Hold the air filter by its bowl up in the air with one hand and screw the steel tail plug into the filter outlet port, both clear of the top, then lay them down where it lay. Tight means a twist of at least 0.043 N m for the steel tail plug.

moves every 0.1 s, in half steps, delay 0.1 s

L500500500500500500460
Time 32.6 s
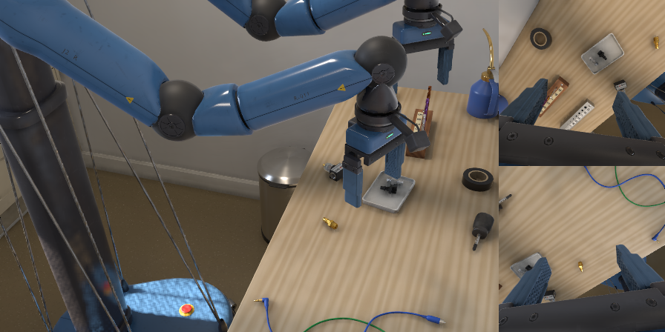C537 R542651427503600499424502435094e463612435 L575637489505600496402505483094e501607517

L497504500500508500460
L494512500500520497460
L490522499501536493460
L487532496503554491461
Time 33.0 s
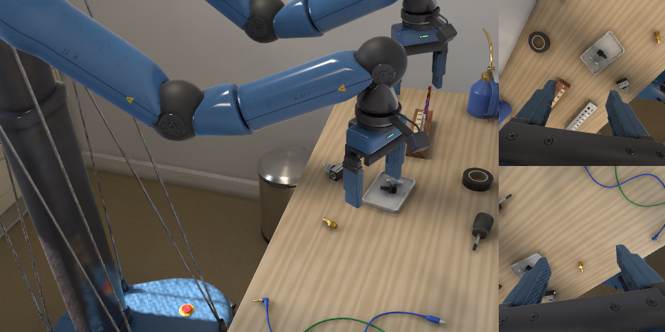C537 R542651427503600500424502435094e463612435 L574639489506600495400506494066e500608518

L484540496504570490500
L486542497504578487500
L486542497505582486500
L486542497508582486500
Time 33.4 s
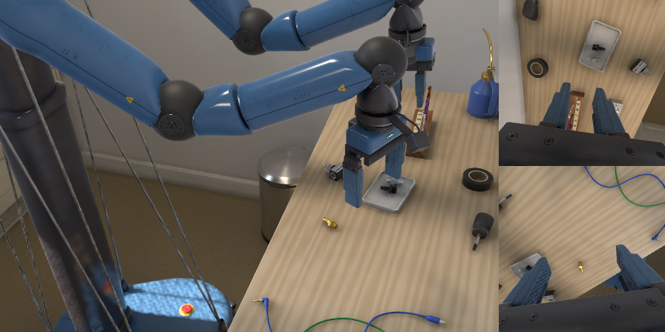C537 R542651427503600500424502435094e463612435 L571648488512599493412514546034e494615519

L489544497508582486500
L490546496510582484500
L490546496511580483500
L489548497513580484500
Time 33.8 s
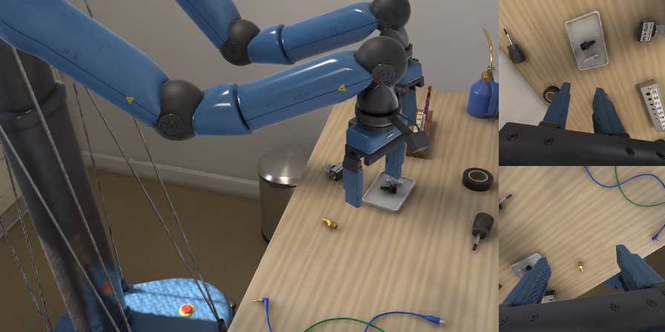C537 R542651427503600500424502435094e463612435 L568658487519598491458517589034e487622521

L490554496514580483500
L491560494515580481500
L494564494515574481500
L497568497514564486500
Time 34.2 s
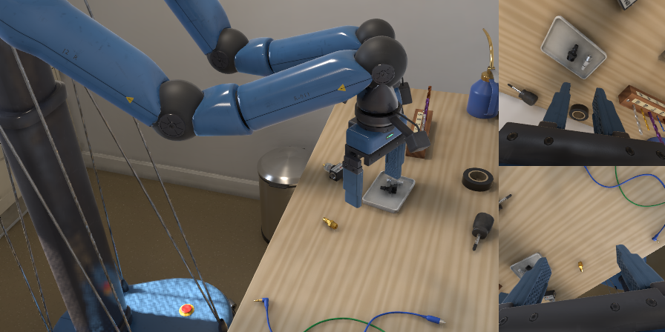C537 R542651427503600500424502435094e463612435 L567670486525596488519507598034e480627523

L500562497510542490500
L501550499504518496500
L501530499
hold
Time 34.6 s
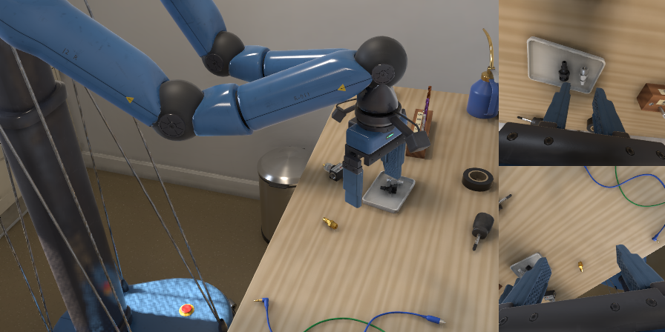C537 R542651427503600500424502435094e463612435 L567683486527595487544500590034e477629524

hold
hold
L499500501
hold
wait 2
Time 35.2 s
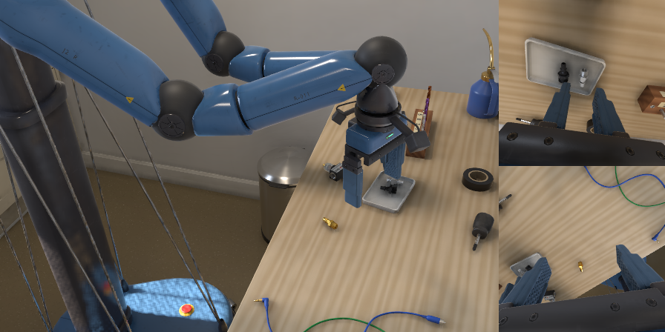C537 R542651427503600500424502435094e463612435 L567684486527595487544500590034e477629524

L500508500500494497487
L501518499500490497500
L504528496500492500500
L510530496500494500500
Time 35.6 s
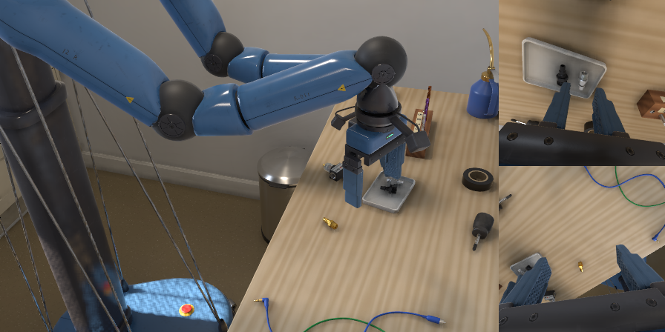C537 R542651427503600500424502435094e463612435 L567686486529595488539500592030e476629524

L508530497
L506526497
L504518499
L504510499
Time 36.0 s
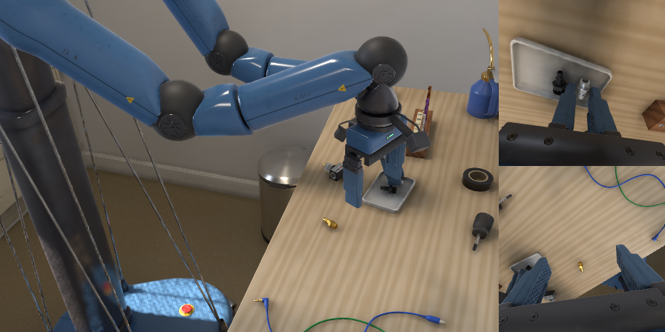C537 R542651427503600500424502435094e463612435 L569693485529595489538500593021e479628523

L501504499
L500502500
hold
L500500500500500500479
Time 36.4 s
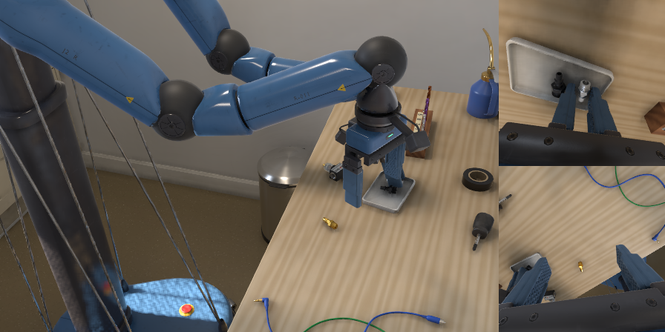C537 R542651427503600500424502435094e463612435 L569694485529595489538500593021e479627523

hold
hold
L499498501
hold
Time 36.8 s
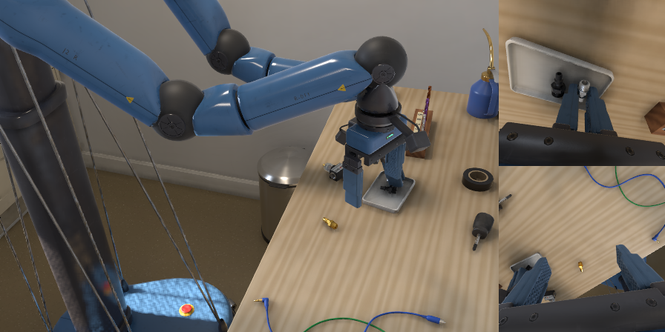C537 R542651427503600500424502435094e463612435 L569694485529595489538500593015e480627523

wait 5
L501498499
hold
hold
hold
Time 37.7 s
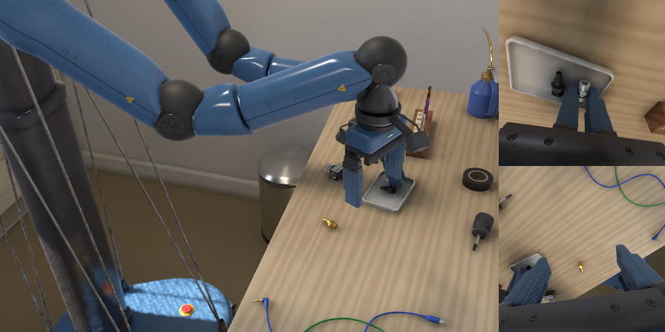C537 R542651427503600500424502435094e463612435 L569694485529595489538500593015e480627523

R495502517497500500460 L497480500
R491504538497502500460 L497456500
R485510564494502500460 L494428509493502504500
R481514582490502499500 L492406517485504510500
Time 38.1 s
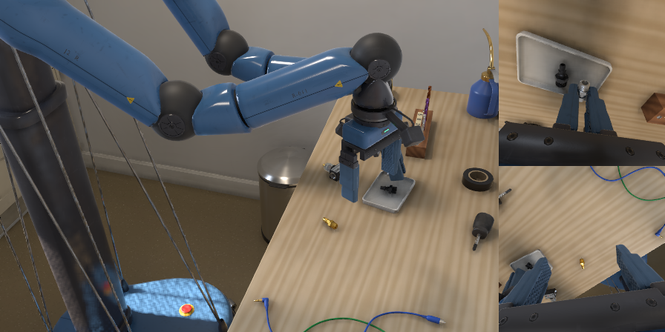C537 R541652433503600498423501436089e462613437 L569687484529595488538500593015e479628523

R479516599486502497464 L482402533471510516500
R477520604484502496500 L474410547456514516500
R479522605484502496500 L471426561445518511500
R479522605484500493500 L470440568439520502500
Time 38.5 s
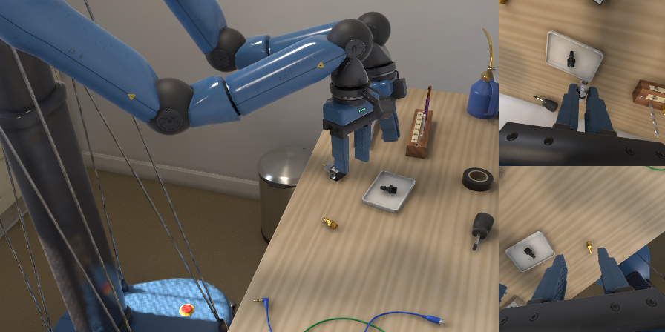C537 R536656454505599487422496437046e457617449 L565667493518591462544527586015e478629531

R480524604484500490500 L469452573436518488500
R480528604486498489500 L470458574437516475500
R482530602486496489500 L473464577442512465500
R483534601486494486500 L474470581447508460500
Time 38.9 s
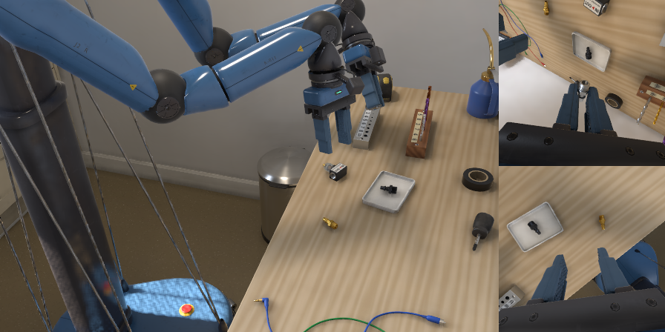C537 R532662477512596476422494437046e452619462 L558657509519562424559555559015e470634545

R486540598487492482500 L474476581453504457500
R489548592488490480500 L476480577460500455500
R493558579491490483500 L482486561471498464500
R497564561494490486500 L488492541483498478500
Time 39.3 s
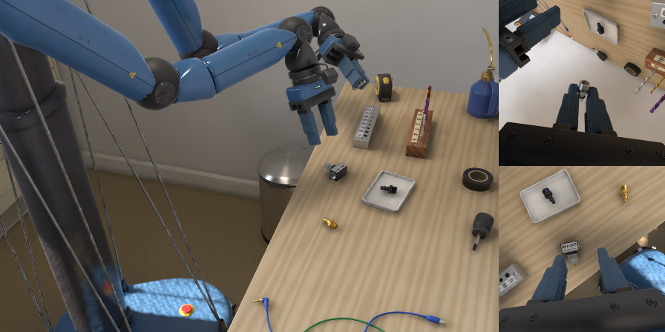C537 R529672499526591467426497433046e447619473 L553652526531526409577549540015e460637551

R500556534498492490500 L495496520493500490500
R503540511 L500498506499500496500
R503522500501500499500 L501498499
hold
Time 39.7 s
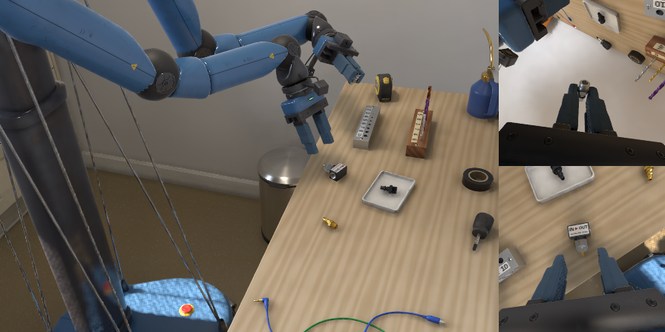C537 R529683505533588466429500430046e446617478 L552651530533518407581545538015e459638553

hold
hold
R503508497499500501491
R508518491
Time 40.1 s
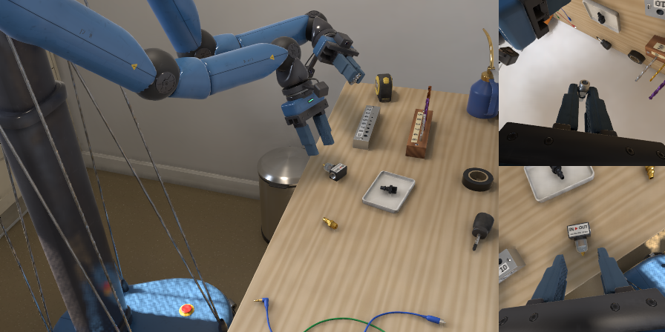C537 R530683505533588467428500430046e447616479 L552651530533518407581545538015e459638553

R513528487
R514534486
R513532487
R510524490
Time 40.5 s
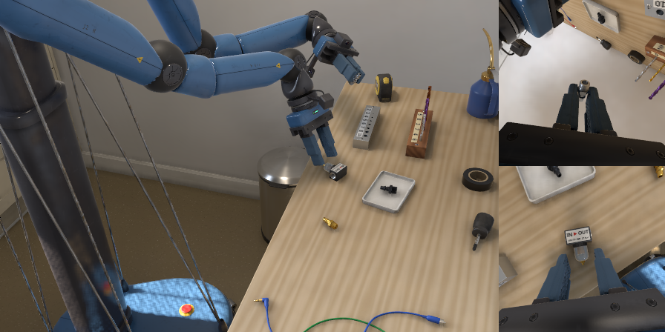C537 R532690502532588466428499430037e450613479 L552651530533518407581545538015e459638553

R506518491
R504512496
R501506499
hold
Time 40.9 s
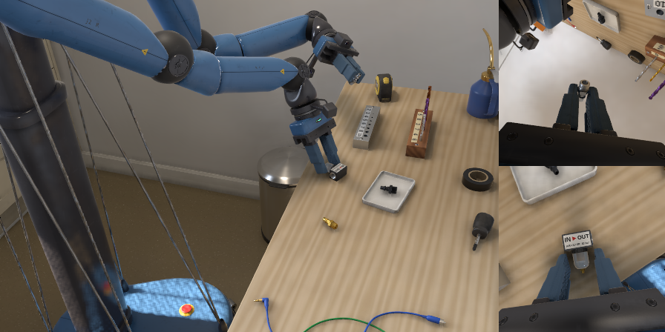C537 R534694501532588466428499430037e454609480 L552651530533518407581545538015e459638553

hold
R499500499500500500464
hold
hold
hold
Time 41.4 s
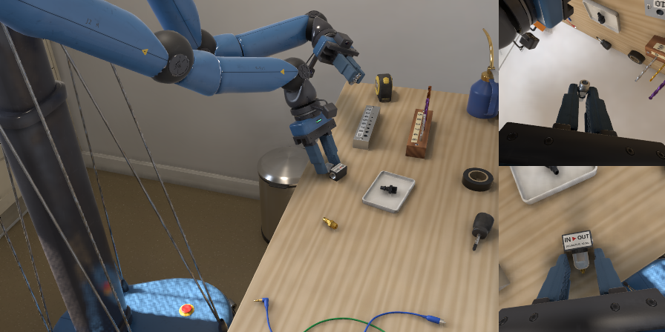C537 R534694501532588466428500430037e454609480 L552651530533518407581545538015e459638553

hold
hold
hold
hold
hold
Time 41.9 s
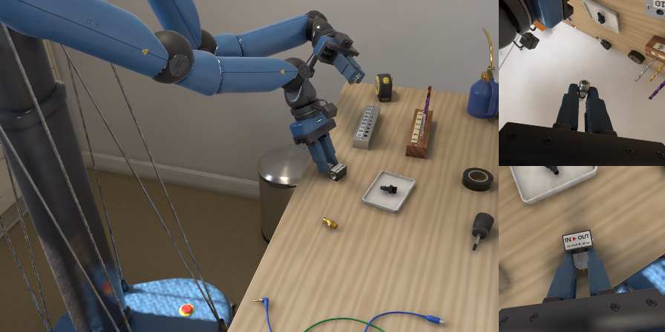C537 R534694501532588466428500430020e454609480 L552651530533518407581545538015e459638553

hold
R501480501 L499498496
R501460501501502499500 L497498492
R499440499508512497500 L496498487
R496428493518524495500 L494496483
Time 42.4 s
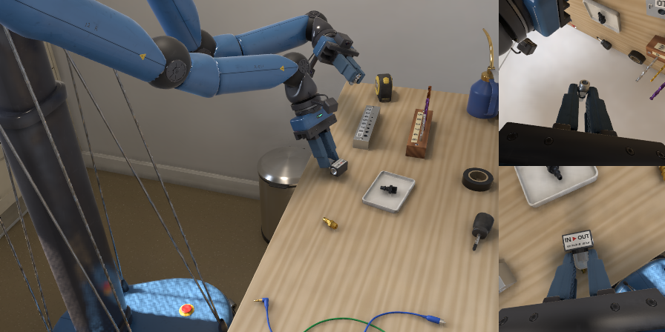C537 R534690501533588466428500431020e452612479 L552651529533518407581545538015e459638553

R493436490530540493500 L493496479
R493452490539552491500 L493496473501500501500
R493464490542558491500 L492494468
R493472490544558492500 L491494466
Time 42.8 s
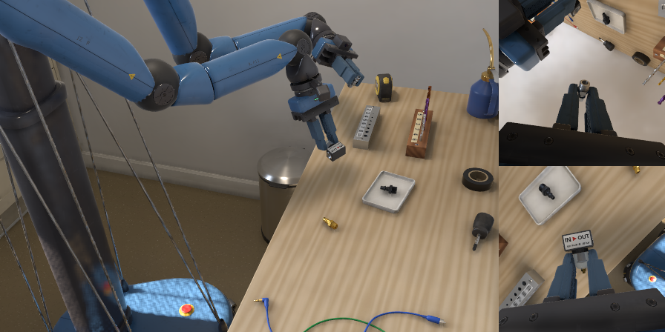C537 R533676499530593478412517455020e447620472 L551650524533519408581545538015e456638551

R494478489542560494500 L490494462
R493480487541560495500 L490492459
R493482487542558497500 L488494458
R493484487544558498500 L488494458500500503500
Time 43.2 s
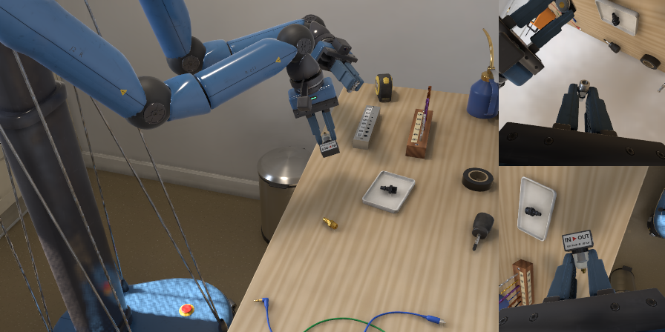C537 R531671497528596495404529506020e443625465 L549649516533519408581545538015e452640548

R493486487544560501500 L487494456
R494488486542560502500 L488494458
R494490486542558502500 L488494458
R494492486544558504500 L487494456
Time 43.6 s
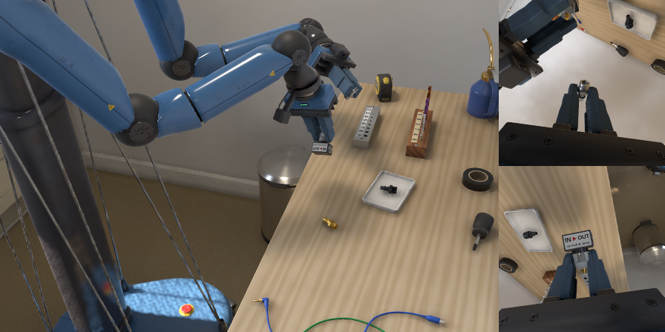C537 R530668494531594514419518556020e438629458 L546648506533520408580546538015e449640545

R493492485544558506500 L487494456
R493492485545558508500 L485494458
R494492483545556508500 L485496458
R494492483547554509500 L487496459
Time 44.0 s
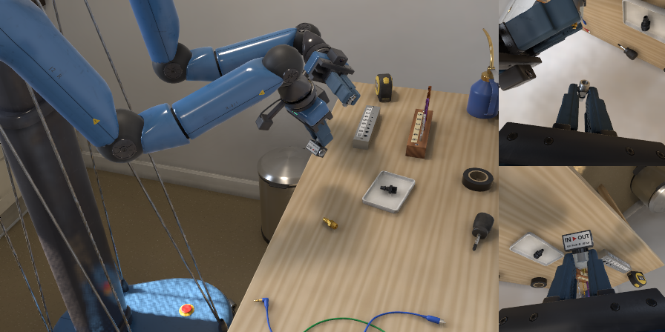C537 R528666491537588530452491587020e432634452 L543647497533520408580546538015e445641543

R494494483548554511500 L485496458
R495496482548554513500 L484498456
R494496480548552513500 L485498458
R494496480551550513500 L484498459
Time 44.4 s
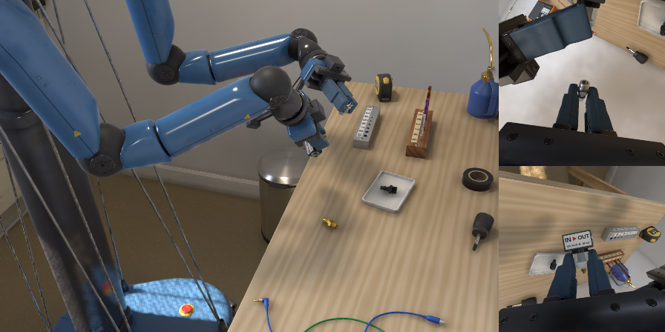C537 R527665487546578543492455589020e424637447 L540646487533520408580546538015e441641542

R493496479553550515500 L481502459
R494496477553548515500 L481504462
R494496477553546515500 L480504466
R493498476554546516500 L480506472
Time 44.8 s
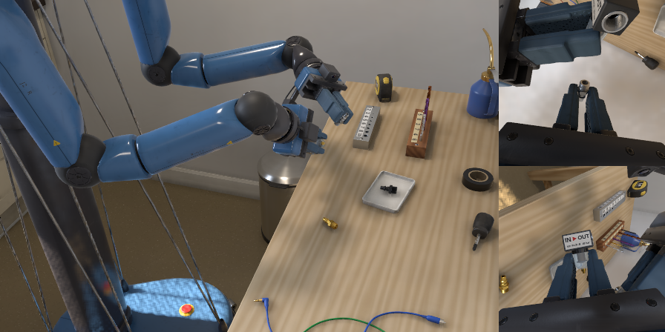C537 R526664482556564552528426561020e414640443 L536647478533520408580546538015e438642542

R491498475557544516500 L481510479499500499500
R493498473560540516500 L483512486
R494500472557538516500 L484512490
R493500473553534515500 L487510496
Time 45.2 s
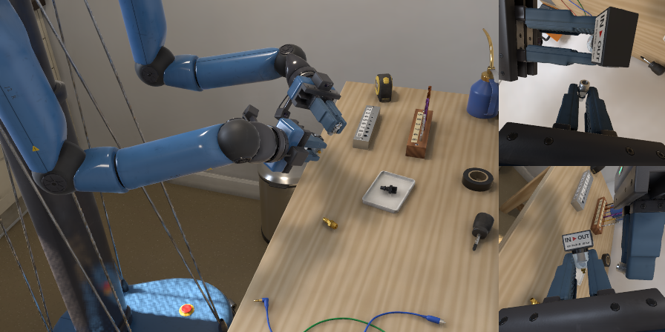C537 R524664477567548556552415511020e405641442 L532649473533519408580546538015e435642542

R491500477543526511500 L492510500
R494502483527516507500 L493506502
R497500492514508503500
hold
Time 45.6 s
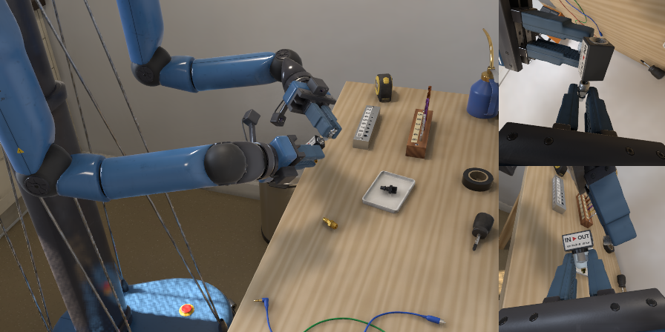C537 R523664471575536555557422474020e399642441 L530651473533519408580546538015e432642543

R500500500
L500500500
L500502500500500500508
L499504501497498500500
L496504504
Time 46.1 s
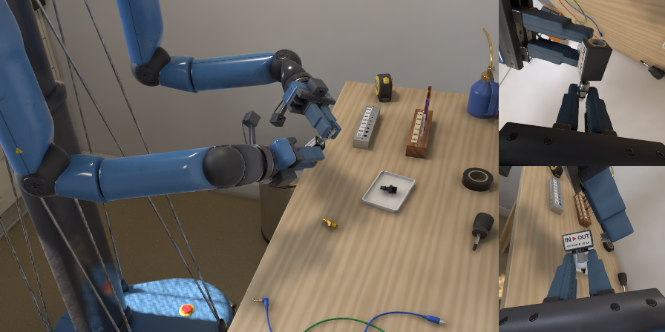C537 R523664471575535555557423471020e398642441 L530651473533519408580546538015e432642543

L496506504499498501500
L496506504
L494506503
L496506501
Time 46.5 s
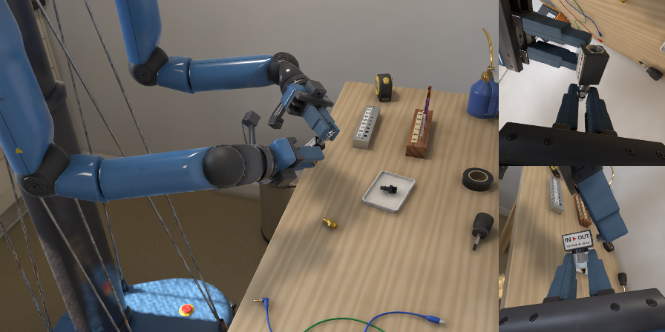C537 R523664471575535555557423472020e399642441 L529653474534518408579547539015e431642543

L496506501
L496504501
L496504501
L494506503
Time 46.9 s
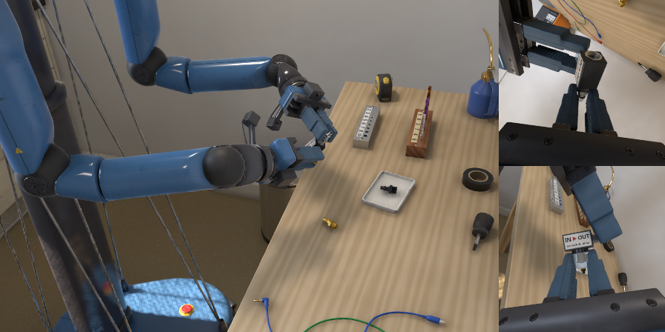C537 R523664471575536555557423472020e398642441 L529654474534518408580547539015e430642543

hold
L496504501499502501490
R504496499504496499500 L497502500496506504500
R506496500508492497500 L497502500492512506500
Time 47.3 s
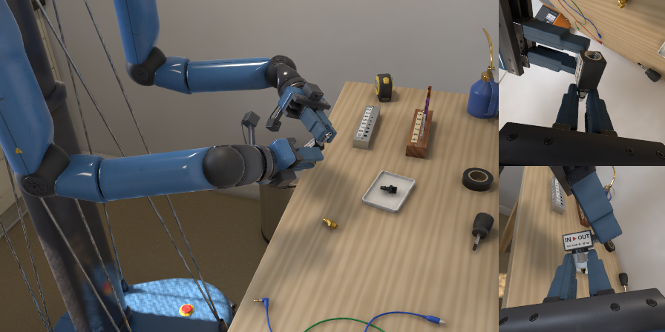C537 R522665471575536556558423472020e398642441 L528654474534517408580547538015e430642543

R507498501514486494500 L497502500487520507500
R507500501517482491500 L497502500483524509500
R510498501517482491500 L499502499480526509500
R509498503517480491500 L499502499480526509500
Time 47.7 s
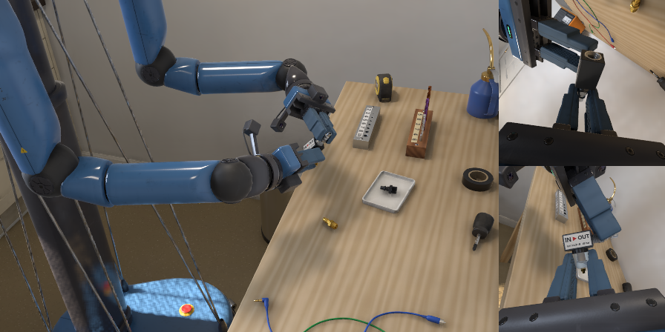C537 R523665472569528566558423472020e403641441 L528654474521509403581554523015e437642542

R509498503518480493500 L497500500480526509500
R507496504518480493500 L497500500480528509500
R506498503517480491500 L497500500483528509500
R506498503518478493500 L497502500483526509500
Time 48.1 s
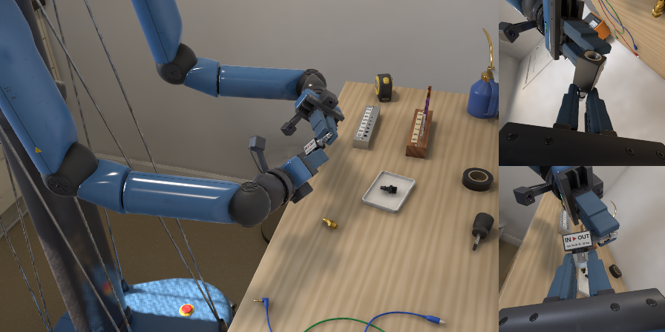C537 R524666472559516579558424472020e412640439 L528654474501494400579561498015e450640541

R507498504518478493500 L499502499480526509500
R506496503517480491500 L500500500480526509500
R506496503514484494500 L497500500486522506500
R503496503511488497500 L497500500490516504500
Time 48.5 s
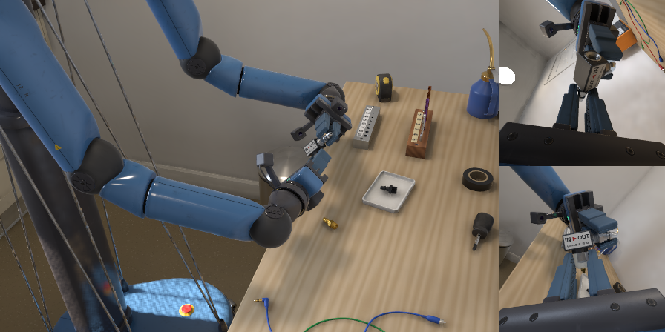C537 R525666473546502589558424472020e425637436 L528654474483479404572564474015e464637539

L499496499494510503500
L501494499
hold
hold
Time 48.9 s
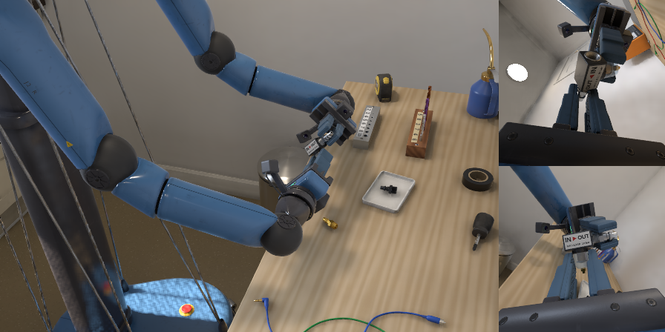C537 R526665473541497591558424471020e430635434 L529653474477474406568564465015e471634538

hold
hold
L501498499
hold
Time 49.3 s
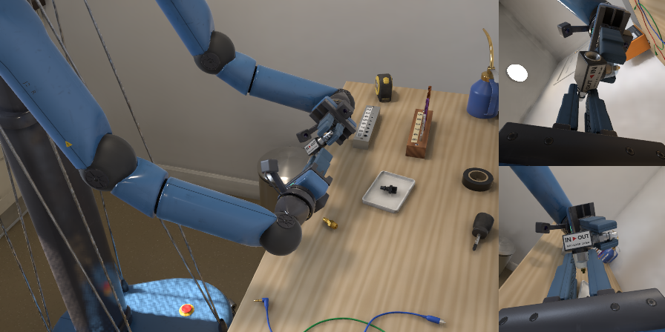C537 R526665473541497591558424471020e430635435 L528653474476474406568565465015e471634538

L499500499
L497502500499500499512
hold
hold
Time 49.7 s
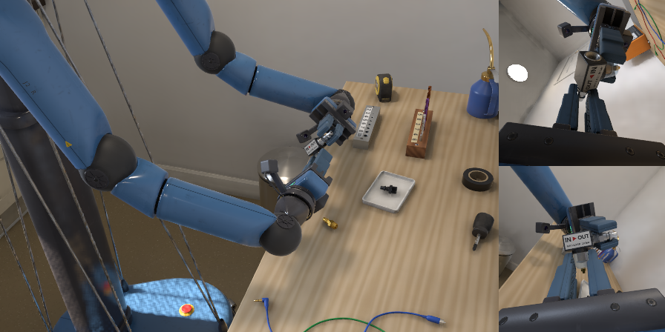C537 R526666473541497591558424471020e430635434 L528654474476474406568564465015e471634538

hold
hold
L499500501
R500498500499500499500 L499500501500502497500
R501498499490500493500 L496498501503512486500
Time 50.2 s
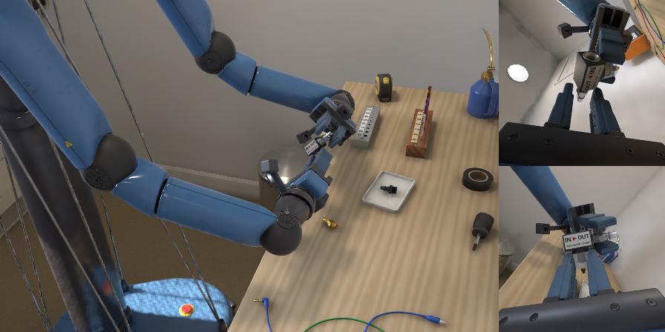C537 R526666473541497591559424471020e430635435 L528654474476474406568564465027e471634538

R500498497477502486500 L493496504507522470500
R501498496462502479500 L493496507515526450500
R503496494450502474500 L490500510522524435500
R501494493447502471500 L487502510526518422500
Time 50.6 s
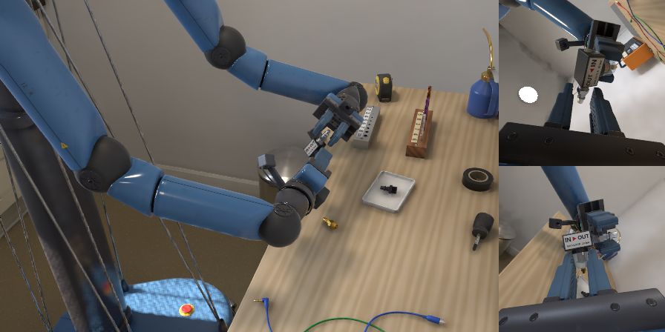C537 R526665473542509590551415485020e426636435 L527653475459487410576550458027e478630537

R500492492447502471500 L486506512527514415500
R500492492447502471500 L487510510526514413500
R503492491446502470500 L493514507527514418500
R507492490446504470500 L499518501534502436500
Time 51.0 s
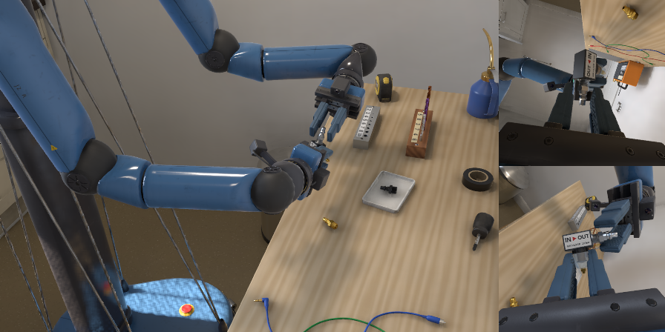C537 R527664471548535580531407522020e420638437 L525655477455533417589506454027e472633537

R505492489449504472500 L501518499540480461500
R503492491462502479500 L503514497537452494500
R501494496474500486500 L501508499529430522500
R501496496481500490500 L501506499520422539500
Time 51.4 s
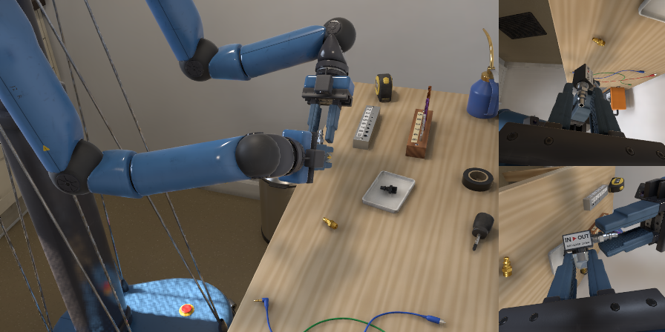C537 R528663469558551563514417555020e414640440 L525659477480566428593491466027e460638537

R500498497487502493500 L503504497516424549500
R501498499491502494500 L501504499514430555500
R501498499493500496500 L501504499511432561500
R501498499493500496500 L500502497507432562500
